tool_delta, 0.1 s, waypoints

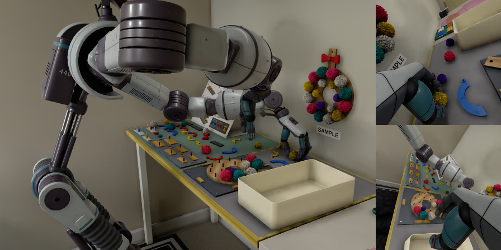R 181 360 1090, -1 100 0, 6 0 100, 49, tips 21 23 153, 33 93 154, 9 93 154. L 436 592 1444, -1 100 1, -76 -1 65, 28, tips 22 -35 152, 33 -83 154, 9 -83 153. Base. Camera 620, -1 29 96, 100 5 0

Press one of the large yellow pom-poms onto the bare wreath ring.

R500500499501500499499t501500500i500499500m500499500 L500500490500499500484t501482495i499509498m500509497 B500500500
